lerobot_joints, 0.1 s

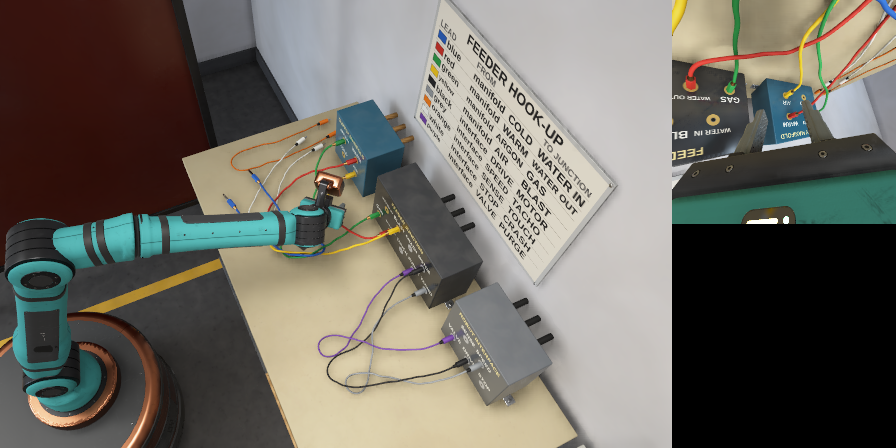R joints 23 15 91 51 52 -80, 891 -195 143, 65 40 -65, -53 85 -1, 48. Camera 374 -826 1352, 34 40 -85, 79 -62 3
{"j1.pos": 22.5, "j2.pos": 15.3, "j3.pos": 90.9, "j4.pos": 51.3, "j5.pos": 52.5, "j6.pos": -79.8, "grip.pos": 44}

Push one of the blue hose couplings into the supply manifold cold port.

{"j1.pos": 21.7, "j2.pos": 17.4, "j3.pos": 88.8, "j4.pos": 52.7, "j5.pos": 68.9, "j6.pos": -94.0, "grip.pos": 44}
